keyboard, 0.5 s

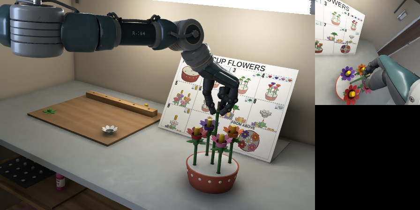R 167 331 893, 2 100 3, 98 -2 20, 5, tips 16 34 124, 24 53 126, 7 55 126, -10 43 56, -22 42 51. Base. Camera 543, 1 34 94, 100 -3 0

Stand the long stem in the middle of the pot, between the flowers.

> a1 f13 x5
